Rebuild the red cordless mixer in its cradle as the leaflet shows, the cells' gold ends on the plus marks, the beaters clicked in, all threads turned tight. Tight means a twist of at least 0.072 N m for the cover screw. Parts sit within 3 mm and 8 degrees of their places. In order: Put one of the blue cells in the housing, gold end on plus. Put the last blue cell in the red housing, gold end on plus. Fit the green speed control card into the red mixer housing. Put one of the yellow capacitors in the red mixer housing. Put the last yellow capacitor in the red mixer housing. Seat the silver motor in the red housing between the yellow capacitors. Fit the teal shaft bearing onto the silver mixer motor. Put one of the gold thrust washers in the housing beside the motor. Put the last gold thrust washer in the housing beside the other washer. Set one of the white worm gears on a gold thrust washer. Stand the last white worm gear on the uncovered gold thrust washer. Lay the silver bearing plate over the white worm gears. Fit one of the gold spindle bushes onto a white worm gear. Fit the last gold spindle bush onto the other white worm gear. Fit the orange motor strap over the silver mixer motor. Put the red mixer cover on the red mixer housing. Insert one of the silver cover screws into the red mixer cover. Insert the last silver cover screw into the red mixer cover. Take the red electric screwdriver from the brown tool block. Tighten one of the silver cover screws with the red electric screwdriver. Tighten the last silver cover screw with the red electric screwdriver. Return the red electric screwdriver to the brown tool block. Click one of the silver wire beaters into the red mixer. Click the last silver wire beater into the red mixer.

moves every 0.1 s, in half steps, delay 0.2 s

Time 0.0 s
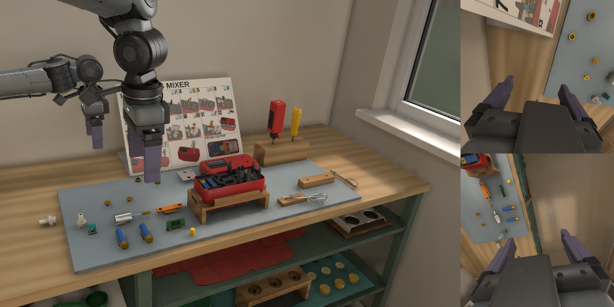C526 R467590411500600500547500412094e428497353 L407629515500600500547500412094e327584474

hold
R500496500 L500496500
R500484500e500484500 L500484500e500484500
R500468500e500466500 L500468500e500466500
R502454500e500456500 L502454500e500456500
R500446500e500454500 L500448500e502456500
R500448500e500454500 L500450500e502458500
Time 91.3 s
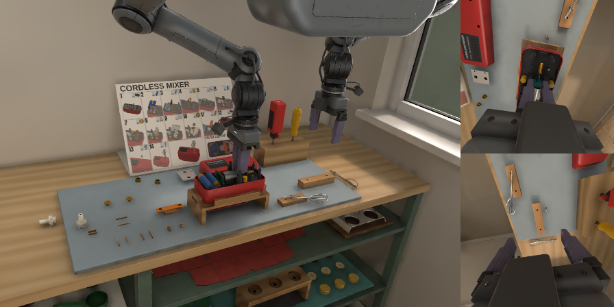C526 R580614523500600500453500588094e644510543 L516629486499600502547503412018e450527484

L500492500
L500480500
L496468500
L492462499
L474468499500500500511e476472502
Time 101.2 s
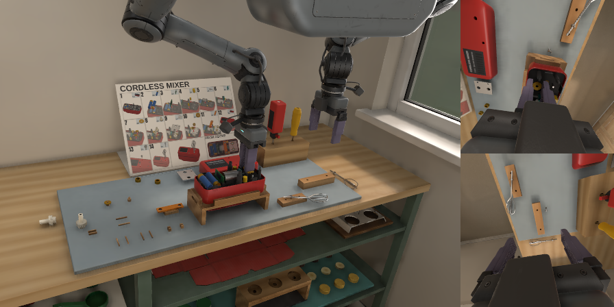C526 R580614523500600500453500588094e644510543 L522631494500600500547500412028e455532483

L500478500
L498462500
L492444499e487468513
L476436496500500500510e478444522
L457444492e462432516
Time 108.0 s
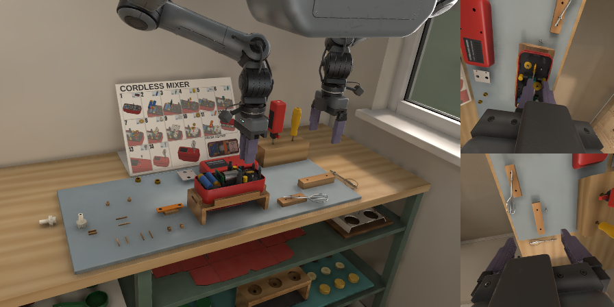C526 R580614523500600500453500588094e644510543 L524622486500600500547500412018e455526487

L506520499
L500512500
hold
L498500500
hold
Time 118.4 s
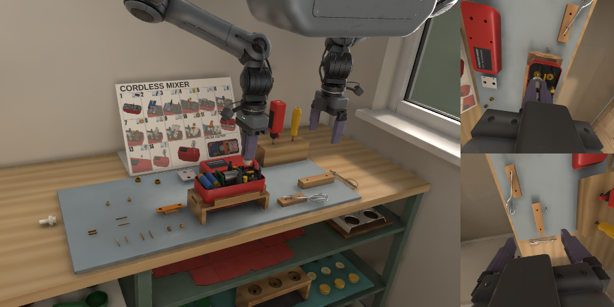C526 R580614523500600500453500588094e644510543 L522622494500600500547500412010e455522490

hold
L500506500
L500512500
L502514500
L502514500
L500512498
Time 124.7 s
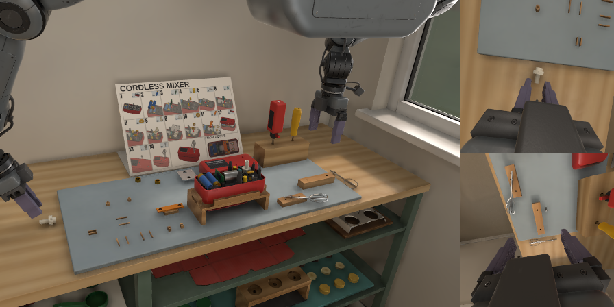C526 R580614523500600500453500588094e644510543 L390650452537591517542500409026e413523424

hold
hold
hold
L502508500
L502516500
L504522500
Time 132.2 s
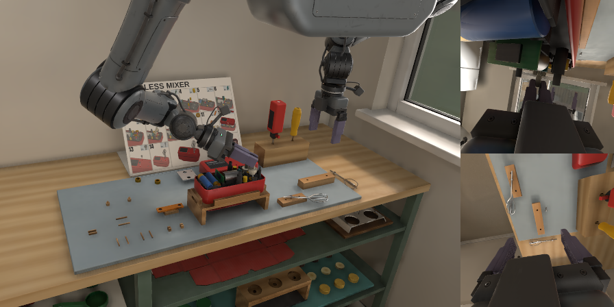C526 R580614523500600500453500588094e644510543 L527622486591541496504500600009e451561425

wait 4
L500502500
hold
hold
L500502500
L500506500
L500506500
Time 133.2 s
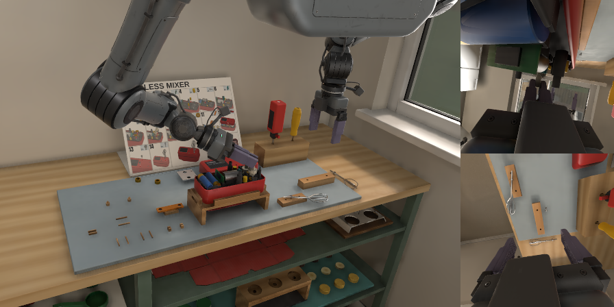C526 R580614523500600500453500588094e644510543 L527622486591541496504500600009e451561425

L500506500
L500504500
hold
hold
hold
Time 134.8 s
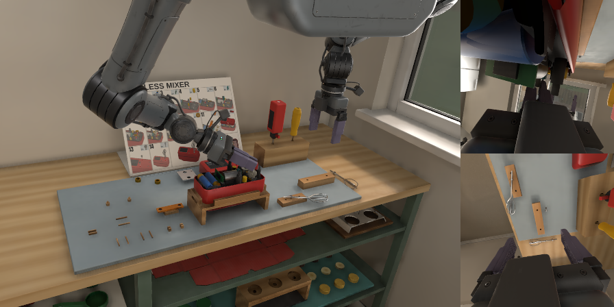C526 R580614523500600500453500588094e644510543 L527624486591541496504500600009e451562426

L500502500
L500506500
hold
L500502500500500500510
L500502500500500500507
hold
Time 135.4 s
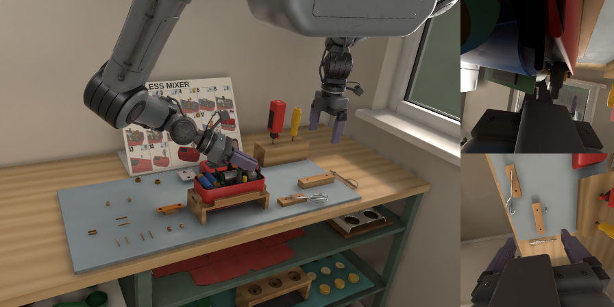C526 R580614523500600500453500588094e644510543 L527625486591541496504500600009e451562426

hold
hold
hold
L500498500
L500486500
L498474500
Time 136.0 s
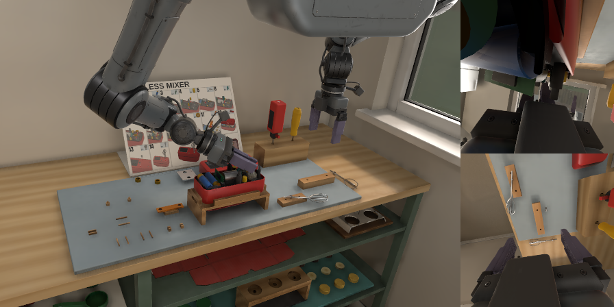C526 R580614523500600500453500588094e644510543 L527625486591541496504500600016e452562426

L496462500500512504500e479488512
L492458499501526510540e471480545
L479464508504544519540e465464593
L467478509508558525540e465446633
L458494518511564527540e475426654
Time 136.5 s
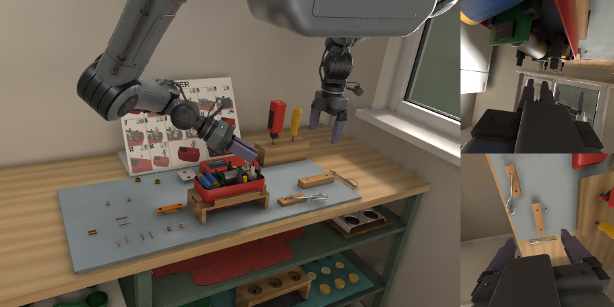C526 R580614523500600500453500588094e644510543 L525616486586548480523500597016e445557436

L452508519514566525540e494412658
L447518523516566524536e516412644
L445524527518564522500e536420624
L445528529520562520500e546426605
L447530531522562516500e551428590
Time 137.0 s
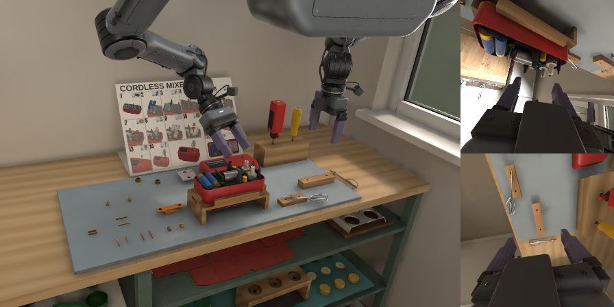C526 R580614523500600500453500588094e644510543 L512619492548569447575499566072e446536474

L446534533525562513500e551434573
L448536533527562511500e548442559
L448538533527562509500e538460538
L450538535528562505500e528478523
L452540537528560501500e511492509
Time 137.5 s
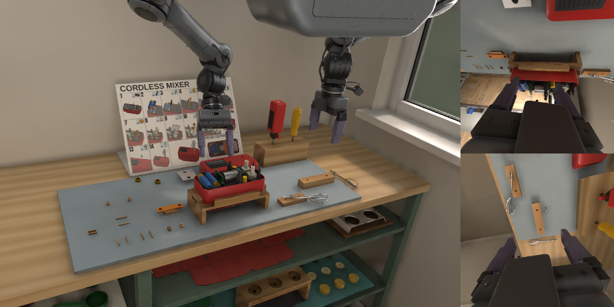C526 R580614523500600500453500588094e644510543 L497628501507586449599499513072e459519493

L456538538526560497500e500496502
L458540536527560495500e488498497
L460542538527560491500e473506485
L462540536525560488500e461520472
L466540535523560486500e452528461
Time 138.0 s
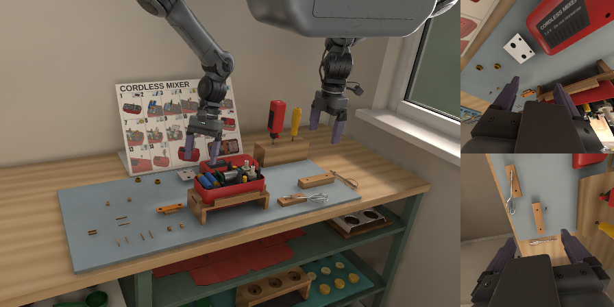C526 R580614523500600500453500588094e644510543 L485639512488596475590499456072e458519493

L471538529520556484500e452528459
L476532524516550483500e461516468
L482524520514542485500e468508475
L488518515511534487500e474510477
L495512508507522491500e482508482
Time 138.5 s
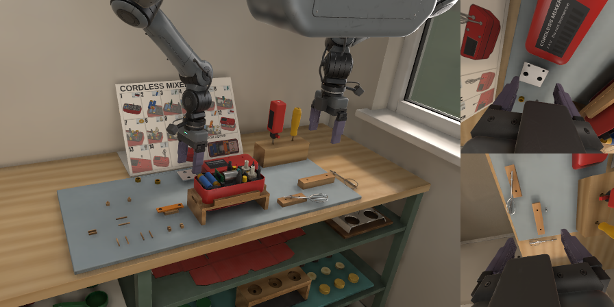C526 R580614523500600500453500588094e644510543 L477648520495600496557500418072e448524484

L500506502503514494500
hold
hold
L498500500
hold
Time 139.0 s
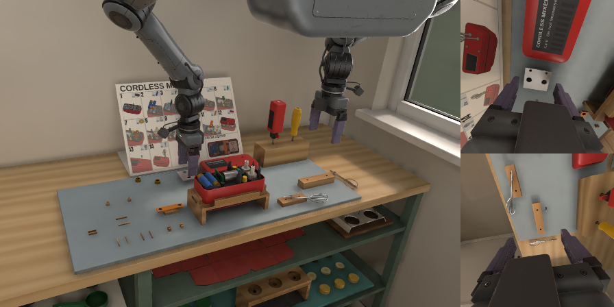C526 R580614523500600500453500588094e644510543 L477650521500600499547500412072e445525482

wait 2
L500504500
L500510500502500500500
L502514500
L502514502
L502514502
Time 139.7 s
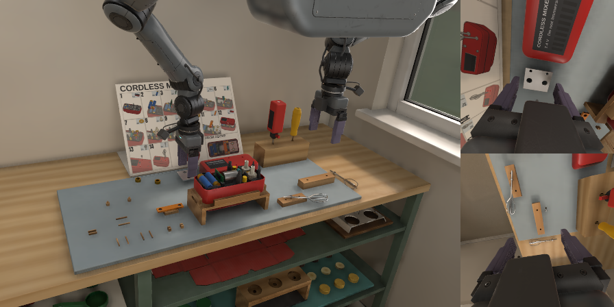C526 R580614523500600500453500588094e644510543 L477652521500600500547500412072e446527482

L500514500
L500514500e503516490
L500510502e501518488
L500508500
L500506500500500498477
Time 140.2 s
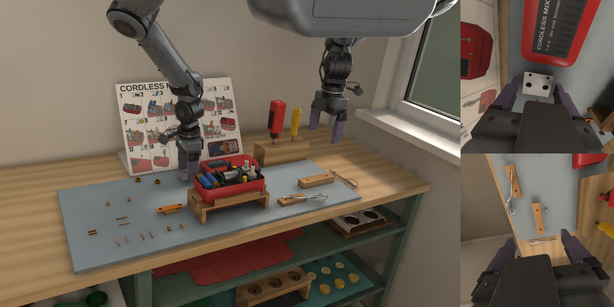C526 R580614523500600500453500588094e644510543 L477656521500600500547500412072e448530480

hold
hold
hold
hold
hold
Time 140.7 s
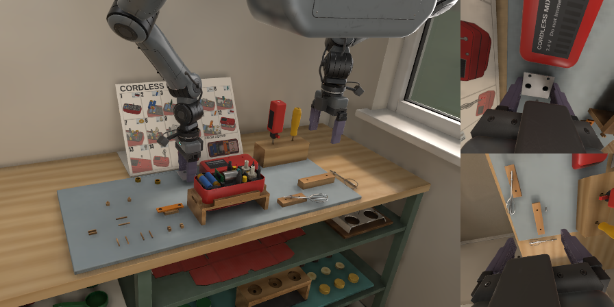C526 R580614523500600500453500588094e644510543 L477656521501600500547500412057e448531480

L500498500
L500484500
L502468500
L508446497
L519428488
L540416478e470456503
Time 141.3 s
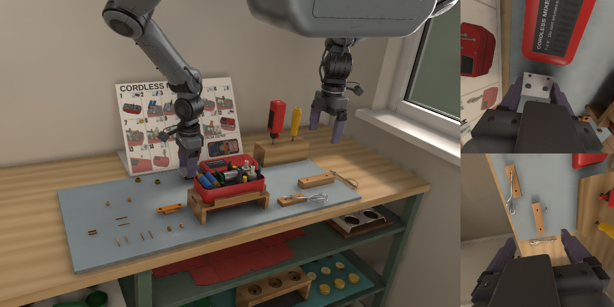C526 R580614523500600500453500588094e644510543 L478649520501600500547500412057e444527480

L561410468e479458508
L576414461e495468514
L583424456e506478517
L591434451e522488524
L595440449
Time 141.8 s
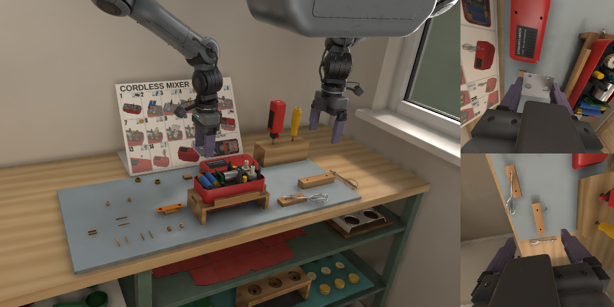C526 R580614523500600500453500588094e644510543 L495626512501600501547500412057e439517482

L598448447
L597460449
L589476453e570498541
L578492460e572490541
L555512473
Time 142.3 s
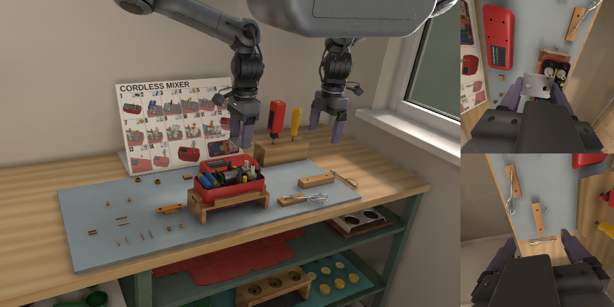C526 R580614523500600500453500588094e644510543 L521614497501600500547500412057e453517491

L534526481
L515528489500500500500
L504522496
L500512500
hold
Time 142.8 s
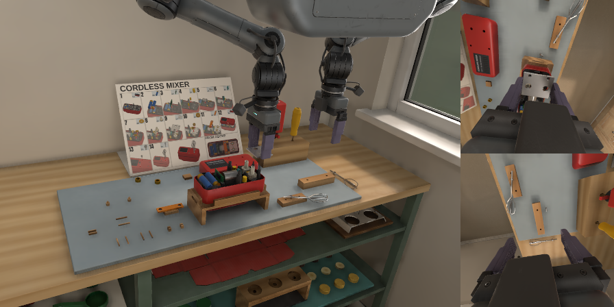C526 R580614523500600500453500588094e644510543 L529619493500600500547500412057e462521493

hold
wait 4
L490504497
L483508492
L479512490
L483514490
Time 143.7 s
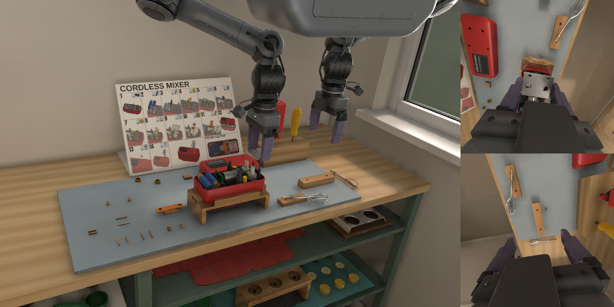C526 R580614523500600500453500588094e644510543 L528620493500600501547500412057e460521492

L485514492
L488512495
L494512497
L498510500
L500508500
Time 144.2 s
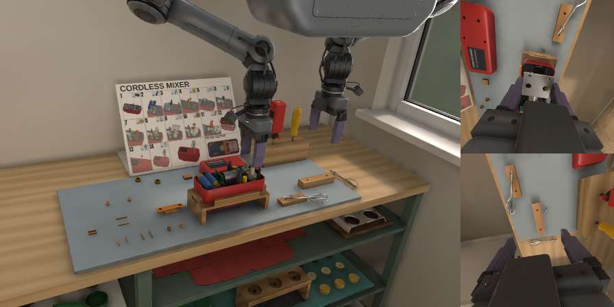C526 R580614523500600500453500588094e644510543 L524623491500600500547500412057e457523490

L500506500
L500504500
L500504500
L500506500
L500506500
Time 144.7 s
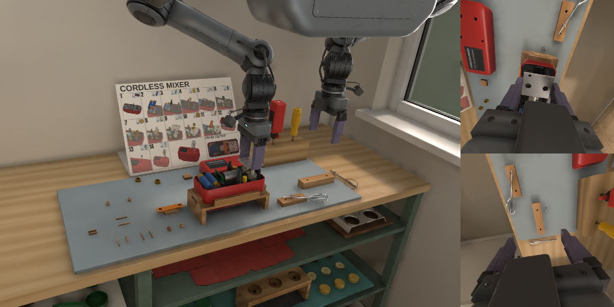C526 R580614523500600500453500588094e644510543 L524625490500600500547500412057e457524490

L500506502
L500506500
hold
L500500500
hold
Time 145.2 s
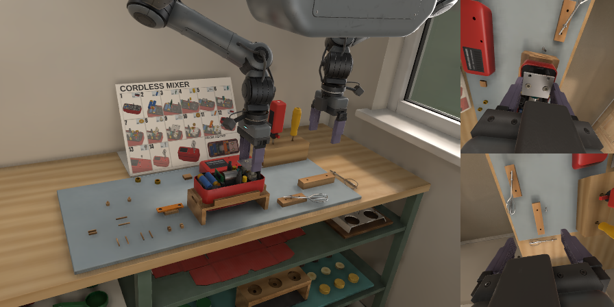C526 R580614523500600500453500588094e644510543 L524627490500600500547500412057e457525489

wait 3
L502502500
L502506500
L500506500
L500506500
hold
hold
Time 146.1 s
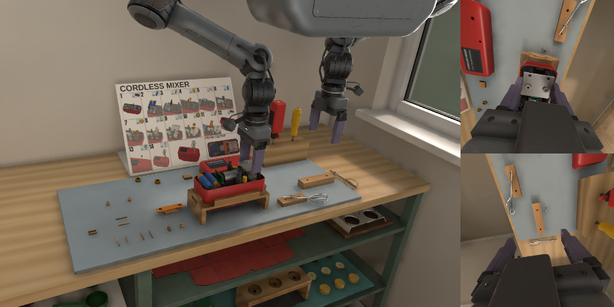C526 R580614523500600500453500588094e644510543 L524628491500600500547500412057e457525489

L500500500
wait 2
L500502500
L500504500e506496505
L500504500
L500502500500500500510
L500502500500500500509
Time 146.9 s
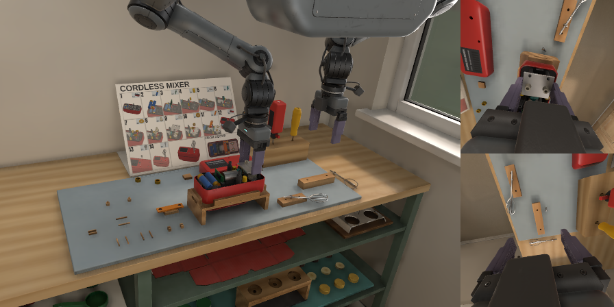C526 R580614523500600500453500588094e644510543 L524629491500600501547500412057e458525490

L500500500
hold
hold
hold
L500498500
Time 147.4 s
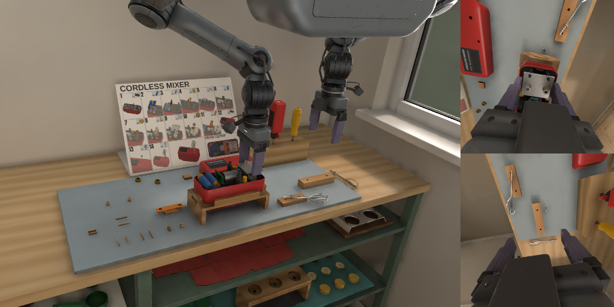C526 R580614523500600500453500588094e644510543 L524629491500600501547500412066e458525489

L500486500
L500472500
L494458501
L488448503500500502466
L469456511
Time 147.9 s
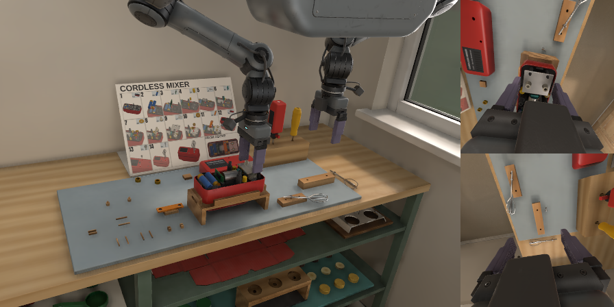C526 R580614523500600500453500588094e644510543 L524625491500600501547500412066e456522490

L446474517
L419498522498500500500
L403520529e427476463
L394536532e432482457
L394544532e440492454
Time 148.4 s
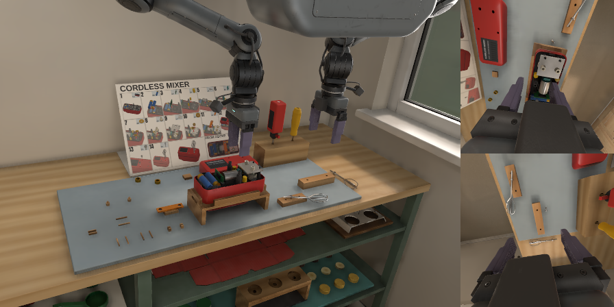C526 R580614523500600500453500588094e644510543 L509618495500600500547500412040e442514485

L397552530e452500457
L397556530e463502464
L401558530e473506469
L405560529e482512474
L411558527
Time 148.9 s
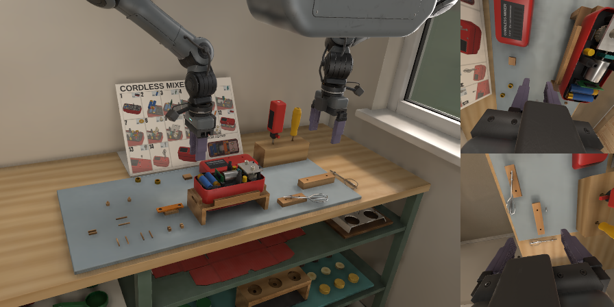C526 R580614523500600500453500588094e644510543 L480632504500600500547500412032e431514475

L421554524e494530475
L436546520e498532476
L451538511e505522490
L469526511
L483516506
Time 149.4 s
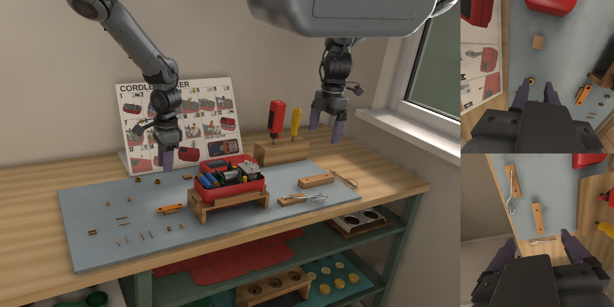C526 R580614523500600500453500588094e644510543 L459647510500600500547500412032e430521470

hold
L498502502
hold
hold
hold
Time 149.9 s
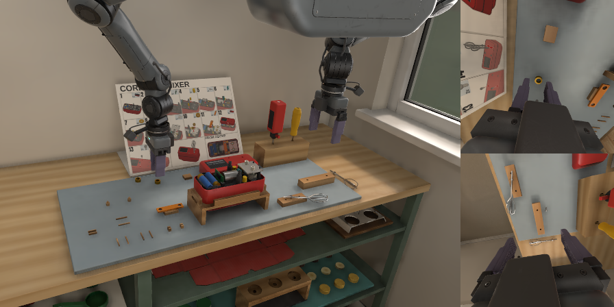C526 R580614523500600500453500588094e644510543 L455650511500600500547500412032e431522470

L500506498
L500512496
L501516494
L498518496
L498518498
L500518500
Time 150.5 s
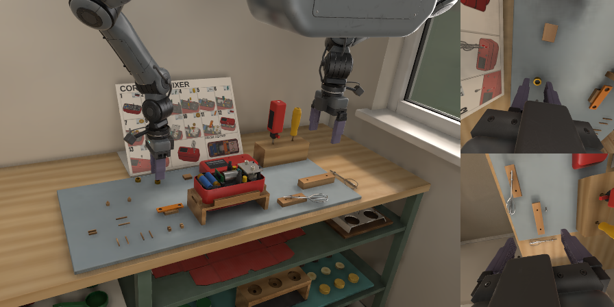C526 R580614523500600500453500588094e644510543 L455653510500600500547500412032e432525470

L500516500
L500514500
L500510500
L500508500500500500477
L500504500
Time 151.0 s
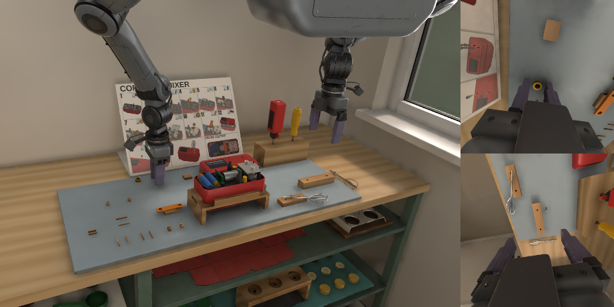C526 R580614523500600500453500588094e644510543 L455657510500600500547500412032e434528470

hold
hold
hold
hold
L500498500
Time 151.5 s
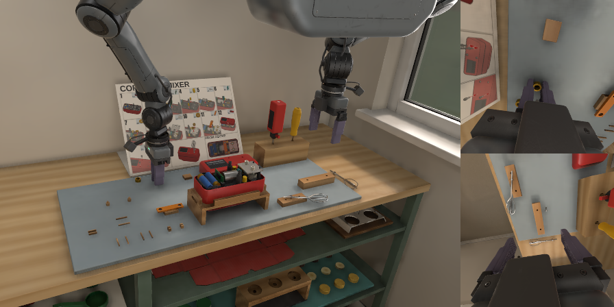C526 R580614523500600500453500588094e644510543 L455658510500600500547500412017e435528470

L500486500
L502470500
L508450499
L521434494e470456497
L541422488e472452499
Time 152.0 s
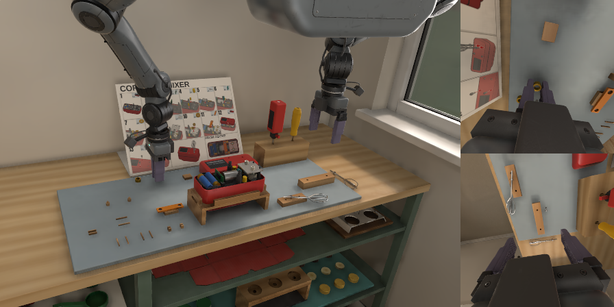C526 R580614523500600500453500588094e644510543 L456651510500600500547500412016e431524470

L564416484e478456502
L580418482e491466509
L589426479e502474518
L595434477e514484525
L599440476e525490535
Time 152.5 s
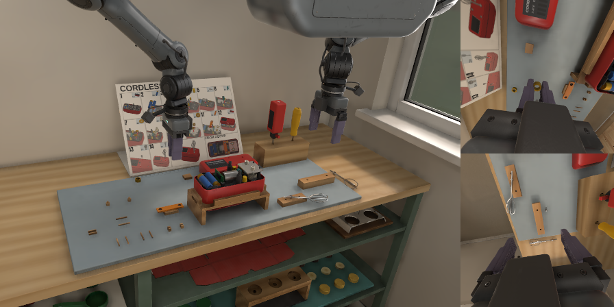C526 R580614523500600500453500588094e644510543 L474629506500600500547501412016e427513471

L603446476e536496542
L605452476e546502547
L607460474e561508552
L605470476500500500500e567512551
L595482477e568516543
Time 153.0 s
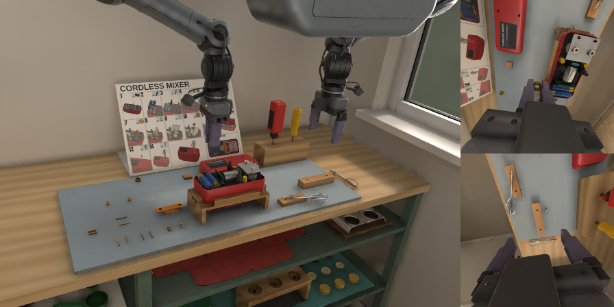C526 R580614523500600500453500588094e644510543 L502615499500600500547500412016e438513483

L578496480e563520532
L556514485e548524519
L535526491e531524507
L517526496e516520500
L504520500e504510498
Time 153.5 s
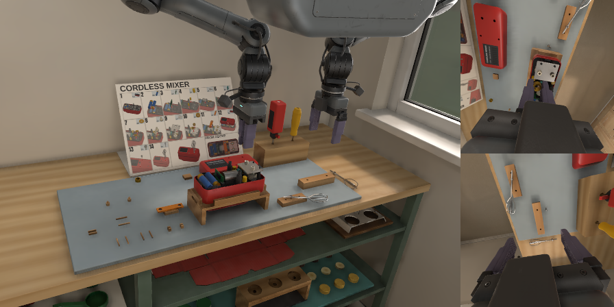C526 R580614523500600500453500588094e644510543 L521615494500600500547500412016e453518490

L500512502
L500504500
hold
hold
hold
hold
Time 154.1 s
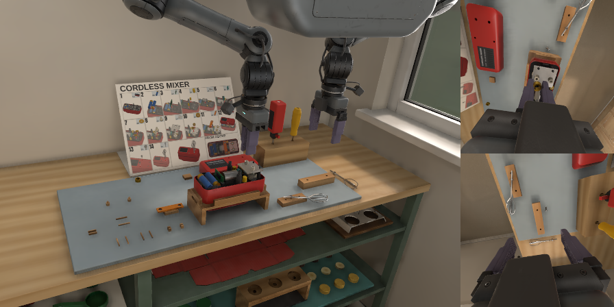C526 R580614523500600500453500588094e644510543 L522618494500600500547500412016e454520490

hold
L500506500
L498512500
L500514500
L500516502
L500516502
L500514500
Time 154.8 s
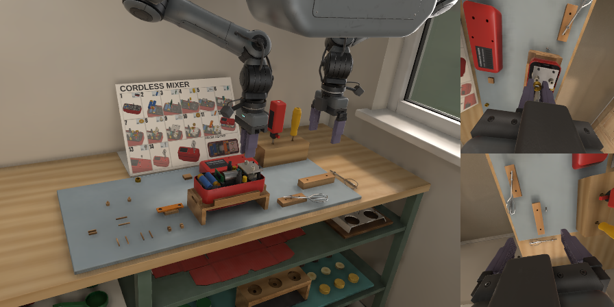C526 R580614523500600500453500588094e644510543 L521621494500600500547500412016e454522490

L500510500
L500508500
L500506500
L500506500
L500506500
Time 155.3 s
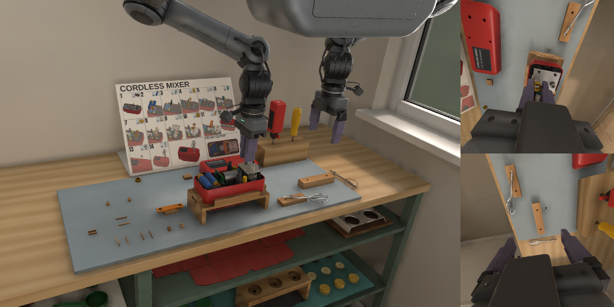C526 R580614523500600500453500588094e644510543 L521624494500600500547500412016e455523489

L500506500
L500506500
L500506500
hold
hold
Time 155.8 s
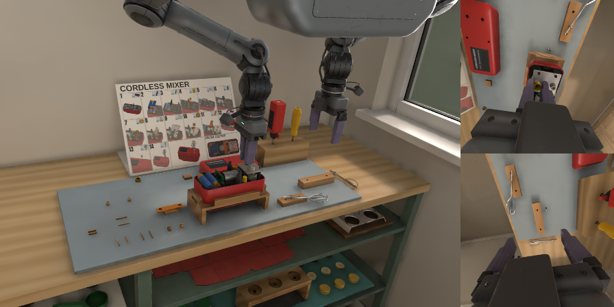C526 R580614523500600500453500588094e644510543 L521626494500600500547500412016e455524489

hold
L500502500
L500506500
L500506500
L500504500500500500510
L500502500500500500506
hold
